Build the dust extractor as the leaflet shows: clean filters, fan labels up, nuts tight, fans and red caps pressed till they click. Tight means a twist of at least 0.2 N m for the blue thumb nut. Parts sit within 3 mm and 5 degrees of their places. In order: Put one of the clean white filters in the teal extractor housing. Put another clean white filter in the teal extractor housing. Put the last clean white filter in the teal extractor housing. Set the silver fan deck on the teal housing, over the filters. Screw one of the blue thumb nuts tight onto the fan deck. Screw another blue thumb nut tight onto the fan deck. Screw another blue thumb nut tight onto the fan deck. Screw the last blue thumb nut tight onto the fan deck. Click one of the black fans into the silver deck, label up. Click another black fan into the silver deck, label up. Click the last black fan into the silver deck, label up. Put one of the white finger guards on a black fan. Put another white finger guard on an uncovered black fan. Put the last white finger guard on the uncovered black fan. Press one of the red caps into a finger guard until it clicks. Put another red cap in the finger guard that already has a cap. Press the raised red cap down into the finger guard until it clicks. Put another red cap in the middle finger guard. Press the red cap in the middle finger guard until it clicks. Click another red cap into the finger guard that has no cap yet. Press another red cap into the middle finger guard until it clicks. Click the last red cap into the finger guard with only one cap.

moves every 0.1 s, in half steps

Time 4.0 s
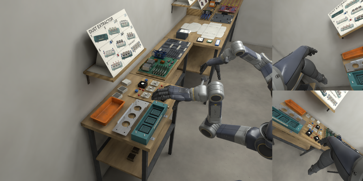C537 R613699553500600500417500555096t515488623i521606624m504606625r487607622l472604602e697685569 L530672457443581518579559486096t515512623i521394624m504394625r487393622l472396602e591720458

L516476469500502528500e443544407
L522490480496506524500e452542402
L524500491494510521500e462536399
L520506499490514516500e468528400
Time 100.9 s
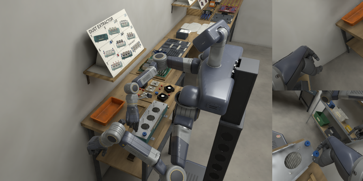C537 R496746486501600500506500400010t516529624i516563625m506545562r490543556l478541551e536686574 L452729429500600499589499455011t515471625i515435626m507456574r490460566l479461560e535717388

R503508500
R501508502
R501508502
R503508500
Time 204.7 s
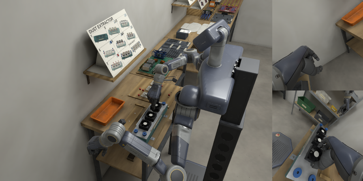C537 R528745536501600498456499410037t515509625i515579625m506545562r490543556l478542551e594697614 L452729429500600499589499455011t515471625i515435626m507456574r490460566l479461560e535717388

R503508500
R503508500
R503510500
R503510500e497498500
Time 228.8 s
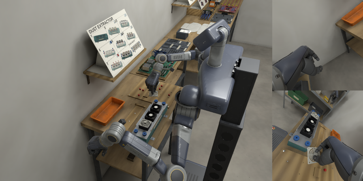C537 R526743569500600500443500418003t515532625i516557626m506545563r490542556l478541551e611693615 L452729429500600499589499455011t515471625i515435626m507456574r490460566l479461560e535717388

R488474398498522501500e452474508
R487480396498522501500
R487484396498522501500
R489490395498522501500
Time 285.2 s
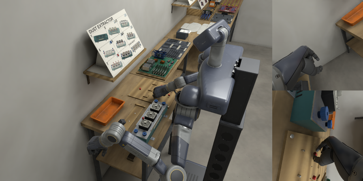C537 R535764583482576562408508463007t515532625i515563626m506543574r490540566l478539559e638716596 L452729429500600499589499455011t515471625i515435626m507456574r490460566l479461560e535717388

Rt500505500i501492499
Ri501494500
Rt500499500i500498500
Rt501503499i501494498m500500499
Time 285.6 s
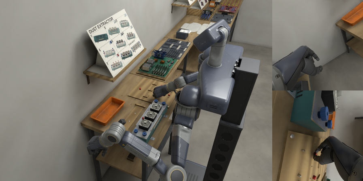C537 R535764583482576562408508463002t515534625i516558627m506543574r490540566l478539559e637715597 L452729429500600499589499455011t515471625i515435626m507456574r490460566l479461560e535717388

Rt501509497i502490496m500500497r500500497l501500498
Rt501512496i502487495
Rm500500497r500500497l501500497
Rt502512496m500500497r500500497
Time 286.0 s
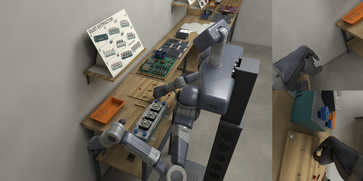C537 R535764583482576562408508463000t514535624i516557625m506544571r490540563l479539557e637715597 L452729429500600499589499455011t515471625i515435626m507456574r490460566l479461560e535717389

Ri502487496m500500497r500500497l501500497
R503500500m500500497r500500497
Rm500500497r500500497l500500498
R501498502i502487495m500500497l500500498
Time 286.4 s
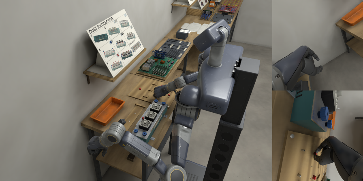C537 R535764583482576562408508463000t514536624i516557626m506544568r490540560l479539554e637715597 L452729429500600499589499455011t515471625i515435626m507456574r490460566l479461560e535717389

R501494502
R503488500t502509497i502489496m500500497r500501498l500501498
R503484500t501506499i501494498
R503488500t501505499i501496499m500501499r499502499
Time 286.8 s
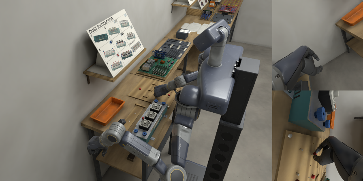C537 R535761583482576562408509463000t515535624i516556625m506544564r491540558l479540552e637714598 L452729429500600499589499455011t515471625i515435626m507456574r490460566l479461560e535717388

Rl500501501
Rm500500502r499501501
hold
R503500500497500500500
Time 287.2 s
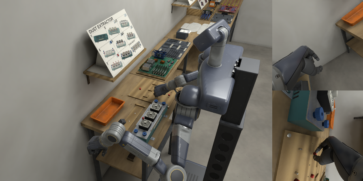C537 R535761583482576562408509463001t515534624i516557626m506544565r490542558l478541553e637714598 L452729429500600499589499455011t515471625i515435626m507456574r490460566l479461560e535717388

R504500502486500496500
R505498503475500492500
R505496503468500490500
R505496503467500488500
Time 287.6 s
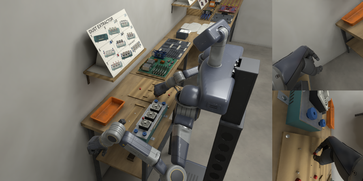C537 R536761583487586549408508462001t515534624i516557626m506544566r490542558l478541553e636706602 L452729429500600499589499455011t515471625i515435626m507456574r490460566l479461560e535717389

R505498503467500488500
R507498502468500490500
R507498502468500490500
R505498503465500490500
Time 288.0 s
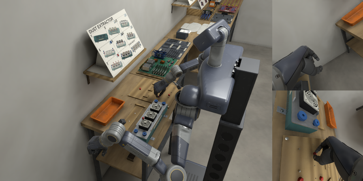C537 R537761583495596527409506460001t515534624i516557626m506544566r490542558l478541553e634692609 L452729429500600499589499455011t515471625i515435626m507456574r490460566l479461560e535717389

R505498503465500490500
R507498505468502490500t501506498i500494498r500500501
R505500503467502488500
R505500503465500490500
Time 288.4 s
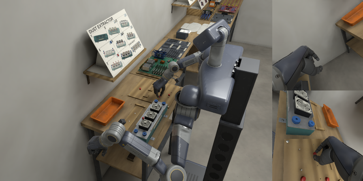C537 R538761583503600502409504459001t515535624i516557626m507544566r490542559l478541553e631683611 L452729429500600499589499455011t515471625i515435626m507456574r490460566l479461560e535717388

R507500502465500490500i501495498
R507500502467500488500
R506502501467500488500
R504502502468500490500e489528499
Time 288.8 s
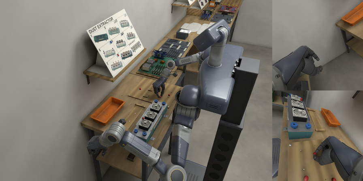C537 R540761583511597477409501459001t515535624i516557626m507544566r490542559l478541553e631691610 L452729429500600499589499455011t515471625i515435626m507456574r490460566l479461560e535717388

R505502503468500490500
R507502502467500488500
R507502502467502488500
R505502503468502490500
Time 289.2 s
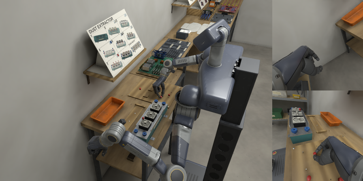C537 R541762583519587454409498460001t515535624i516557626m507544566r490542559l478541553e627697610 L452729429500600499589499455011t515471625i515435626m507456574r490460566l479461560e535717389

R505502503468500490500
R505504503467500488500
R507504502467500488500e470520501
R507504502471500490500
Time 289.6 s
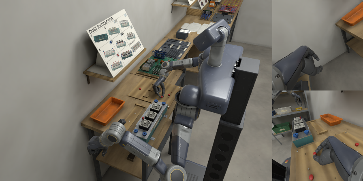C537 R542762583524573436408496461001t515535624i516557626m507544566r490542559l478541553e622703609 L452729429500600499589499455011t515471625i515435626m507456574r490460566l479461560e535717389

R504502499482500494500
R502500499
hold
hold
hold
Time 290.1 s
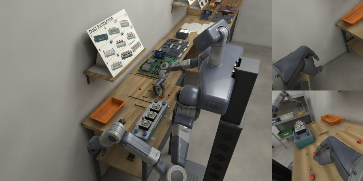C537 R542762582527565428408495461001t515535624i516557626m507544566r490542559l478541553e620705609 L452729429500600499589499455011t515471625i515435626m507456574r490460566l479461560e535717389

hold
R502500499
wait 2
R503502500
R504506502503498503500
R506510501
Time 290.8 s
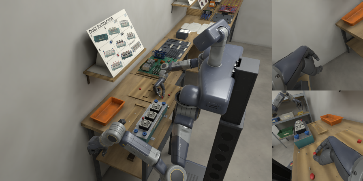C537 R543763583527565429408494460001t515535624i516557626m507544566r490542559l478541553e620705609 L452729429500600499589499455011t515471625i515435626m507456574r490460566l479461560e535717388

R503510500
R502508499
R502504499
Ri501494498
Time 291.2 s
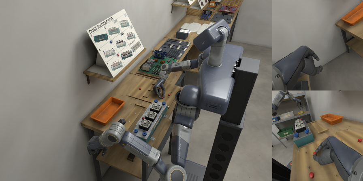C537 R543764583527566429408494460001t517535624i516557626m507544566r490542559l478541553e620706609 L452729429500600499589499455011t515471625i515435626m507456574r490460566l479461560e535717389

Rt499506499i501492498r500500499
Rt499507498i501491497m500500499r500501499
Rt499505498i501494498
Rt500501499i500499499m500501500r500500501
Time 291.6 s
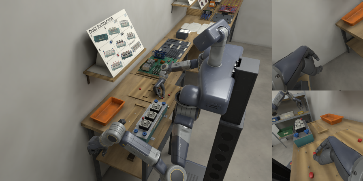C537 R543764583527566429408494460000t517535624i516556626m507544566r490542558l478541553e620706609 L452729429500600499589499455011t515471625i515435626m507456574r490460566l479461560e535717389

Rt500499500i500502500m500500501
Rt500497500i500503500
R502498499t500496500i500503500
Rt499494500i499506500l500500501
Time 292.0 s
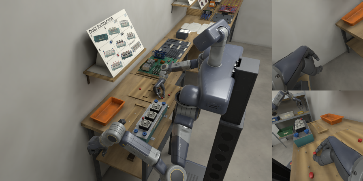C537 R543764583527566429408494460004t517533624i516560625m507544567r490542559l478541553e620706609 L452729429500600499589499455011t515471625i515435626m507456574r490460566l479461560e535717389

R503494500501500502500t498487501i499512500m500499503r500500502l500499502
R503482500503500503500m500499505r500500503
R502474499508500504500t499493500m500500505r500501503l501498503
R502476496518502506500t499499500m500500504r500500502l501499503
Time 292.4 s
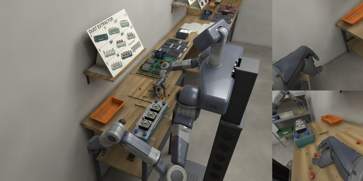C537 R543761583526568432409494460021t516521625i515571626m507543571r490542562l478540555e622704609 L452729429500600499589499455011t515471625i515435626m507456574r490460566l479461560e535717388

R503480495528504508500r500500502l501499503e537462503
R505482496532506510500m500500502l500500502
R505482496532504510500r500500502l500500502
R503482495533504509500r500499501
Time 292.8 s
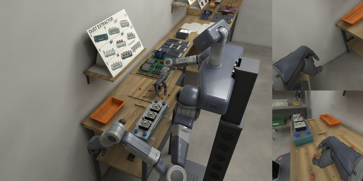C537 R543758582518584448408496462021t515522625i515572626m507543574r490542564l479539559e630696609 L452729429500600499589499455011t515471625i515435626m507456574r490460566l479461560e535717388

R503484495535504510500r500499501
R503484495533504512500r500499501
R505484493532506510500e522454498
R507486489532506510500
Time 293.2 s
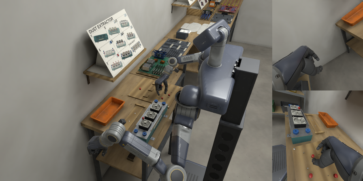C537 R543755582510595471406499465021t515522625i515572626m507543574r490541566l479539559e636687608 L452729429500600499589499455011t515471625i515435626m507456574r490460566l479461560e535717388

R505490488532504510500
R507496486533504509500
R508504488530504509500
R505514491520502509500
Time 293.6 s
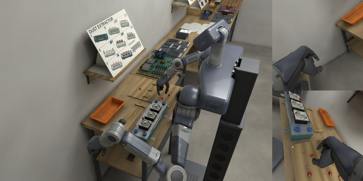C537 R544754581504600492406501467021t515522625i515572626m507543574r490541566l479539559e638676608 L452729429500600499589499455011t515471625i515435626m507456574r490460566l479461560e535717388

R503518495512500505500e495492504
R502512499e494494505
hold
hold
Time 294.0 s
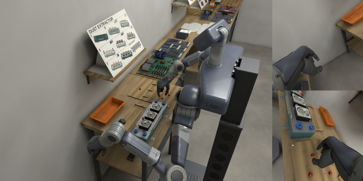C537 R544757580500600500405500468021t515522625i515572626m507543574r490541566l479539559e637675609 L452729429500600499589499455011t515471625i515435626m507456574r490460566l479461560e535717389

hold
R502502499500502500500t500506500i500495500
R501508502
R500514500i500494500
R500518500t500505500i500494500
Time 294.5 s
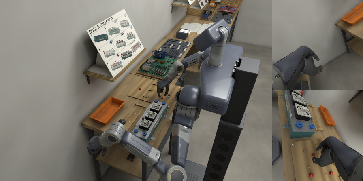C537 R544759580501600500405500469013t515527625i515567626m507543574r490541566l479539559e637677609 L452729429500600499589499455011t515471625i515435626m507456574r490460566l479461560e535717389

R502518499t500505500i500494500
R503518500i501494500
R503514500t500505500i501494500
R503510500t500505500i501494500
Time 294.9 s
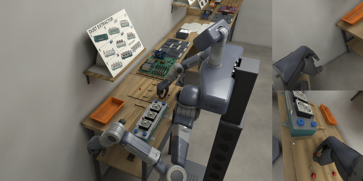C537 R544763580500600500405500469004t515532625i516560626m507544574r490541566l479539559e636680609 L452729429500600499589499455011t515471625i515435626m507456574r490460566l479461560e535717389

Rt500505500i501494500
Rt500503499i500496499
Rt500507497i501492496m500500498r500500498l500500498
Rt501512496i502488495m500500497r500500497l501500497
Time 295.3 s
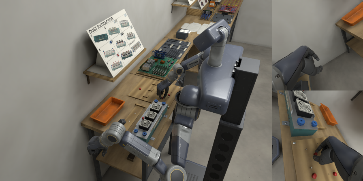C537 R544763580500600500405500468002t515534625i516558626m507544574r490541565l479539559e636680609 L452729429500600499589499455011t515471625i515435626m507456574r490460566l479461560e535717389

Rt501513496m500500497
R500500500m500500497r500500497l501501497
Rm500500497r500500497
Rm500500497l500500498
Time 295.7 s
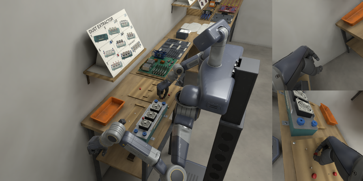C537 R544763580500600500405500469001t515534624i517557625m507544570r490541562l479539556e636680609 L452729429500600499589499455011t515471625i515435626m507456574r490460566l479461560e535717389

R502498499t502511496m500500497r500500497l500500498
R502486496t502510497i501490497m500500497l500500498
R498470488t502509497i501491497m500500497r500501497l500501498
R493452472t502508498i501491497m500500497l500501498
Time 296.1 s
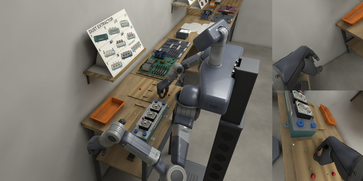C537 R544761580501600500405500469001t515535624i516558626m507544566r490540559l479540553e636678609 L452729429500600499589499455011t515471625i515435626m507456574r490460566l479461560e535717389

R486442455
R479440437t501507498i501492497m500501498r500501499l500501499
R475442422e448498522
R471446415i501493498r499501499e431510526
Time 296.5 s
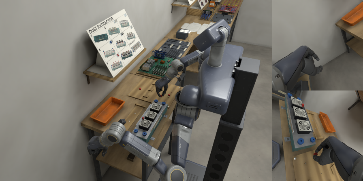C537 R539747566500600500405500468002t515534624i516557625m507545563r490542557l478541551e629676612 L452729429500600499589499455011t515471625i515435626m507456574r490460566l479461560e535717388

R471452412e412520526
R470456410m500500501e391520522
R470458408e372518515
R469462406r500500501e356512502
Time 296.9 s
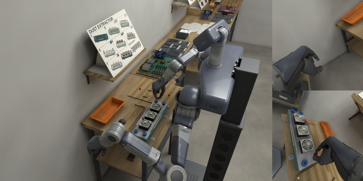C537 R532737546500600500405501468002t516534624i516558626m507545564r490542556l478541551e605680617 L452729429500600499589499455011t515471625i515435626m507456574r490460566l479461560e535717388

R468470405e348510486
R467476403e345506470
R468484402e350502450
R470494401e361504436
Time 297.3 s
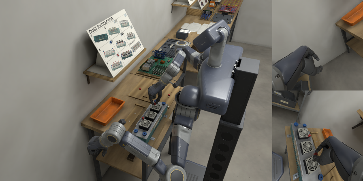C537 R524732525501600500405501469002t516534624i516558626m507545564r490542557l478541551e572681610 L452729429500600499589499455011t515471625i515435626m507456574r490460566l479461560e535717388

R470502401e375508421
R470514401e392514416
R471520405e409512412
R473524414e430518418
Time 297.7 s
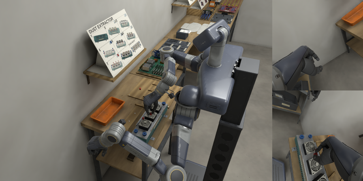C537 R517735503501600500405501469002t516534624i516558626m507545564r490542557l478541551e547683591 L452729429500600499589499455011t515471625i515435626m507456574r490460566l479461560e535717388

R476524424e447520427
R484524446e467516447
R490522466e482514466
R497512484e493508488
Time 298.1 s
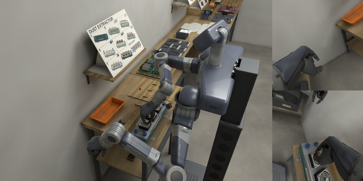C537 R513740491501600501405501469002t516534624i516558626m507545564r490542557l478541551e538687578 L452729428500600499589499455011t515471625i515435626m507456574r490460566l479461560e535717388

hold
R504498502498500501500
hold
R503500500
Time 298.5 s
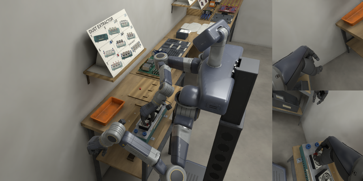C537 R512741490500600500405500469002t516534624i516558626m507545564r490542557l478541551e538687578 L452729429500600499589499454011t515471625i515435626m507456574r490460566l479461560e535717388

R503502500498500501500
R503504500497498503500
R504506502
R504506502498500501500
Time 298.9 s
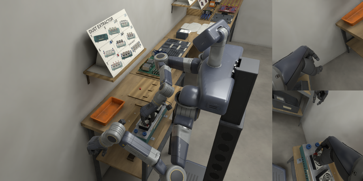C537 R512741490499600498405499468002t516534624i516558626m507545564r490542557l478541551e539688579 L452729429500600499589499455011t515471625i515435626m507456574r490460566l479461560e535717388

R503506500
R501506502
R501508502
R503508500
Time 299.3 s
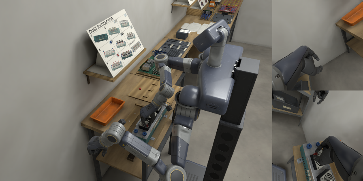C537 R512743490499600498405498468002t516534624i516558626m507545564r490542557l478541551e539690579 L452729429500600499589499455011t515471625i515435626m507456574r490460566l479461560e535717388

hold
Rt500506498l501500501
hold
hold
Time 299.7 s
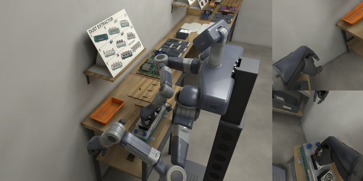C537 R512744490499600498405498468002t515534624i516558626m507545564r490542557l479541552e539690579 L452729429500600499589499455011t515471625i515435626m507456574r490460566l479461560e535717388

Rt500503499i500496499
Rt501500500i500501500l500500499
Rt501499500i500502500
R501498502t501498500i500503500
